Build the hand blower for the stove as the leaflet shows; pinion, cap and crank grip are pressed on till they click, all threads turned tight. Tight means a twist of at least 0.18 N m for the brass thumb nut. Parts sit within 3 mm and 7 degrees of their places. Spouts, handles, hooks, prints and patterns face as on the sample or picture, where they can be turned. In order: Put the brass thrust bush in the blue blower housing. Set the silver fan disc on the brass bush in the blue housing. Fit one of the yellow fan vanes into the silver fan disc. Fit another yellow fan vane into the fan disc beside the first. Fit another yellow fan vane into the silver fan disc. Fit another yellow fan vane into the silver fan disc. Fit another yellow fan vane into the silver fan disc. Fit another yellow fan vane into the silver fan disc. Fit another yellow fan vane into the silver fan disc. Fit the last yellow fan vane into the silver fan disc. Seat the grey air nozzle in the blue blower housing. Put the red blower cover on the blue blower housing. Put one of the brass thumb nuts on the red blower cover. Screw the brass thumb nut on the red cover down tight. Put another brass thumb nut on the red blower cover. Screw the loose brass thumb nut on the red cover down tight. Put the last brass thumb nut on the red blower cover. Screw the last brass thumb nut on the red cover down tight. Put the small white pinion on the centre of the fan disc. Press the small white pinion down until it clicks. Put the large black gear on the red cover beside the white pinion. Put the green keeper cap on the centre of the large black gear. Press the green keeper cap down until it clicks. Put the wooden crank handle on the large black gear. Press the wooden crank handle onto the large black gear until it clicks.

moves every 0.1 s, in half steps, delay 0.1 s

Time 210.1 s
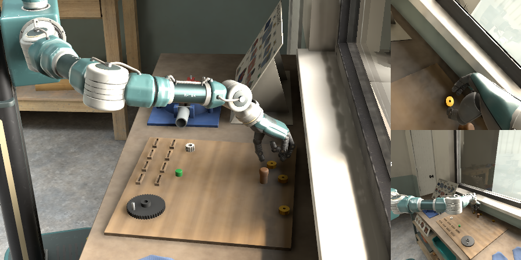C528 R545713608501600499599499514038t515520624i524574626m506573626r490540566l479540559e443646580

hold
hold
R496498504
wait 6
R498504502
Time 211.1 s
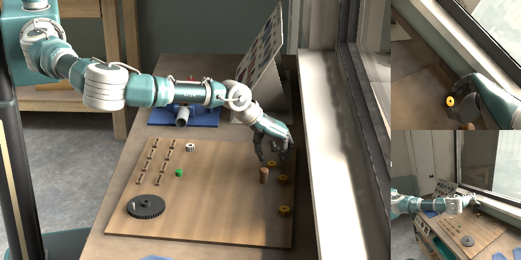C528 R544713608501600499599499514038t515520624i524574626m506573626r490540566l479540559e443646580

R498512502
R498520502500498500500
R498522500t500503500i500497500m500497500
R498518500t500505500i500495500m500494500
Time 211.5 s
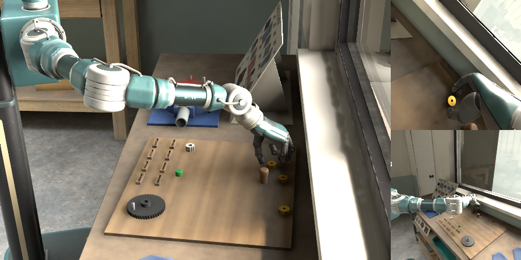C528 R545716608501600499599499515038t515520624i524573626m506573626r490540566l479540559e443647581

R498510502t500505500i500494500
R496504502t500504500i500494500m500494500
Rt500504500i500494500m500494500
Rt500504500i500494500m500494500
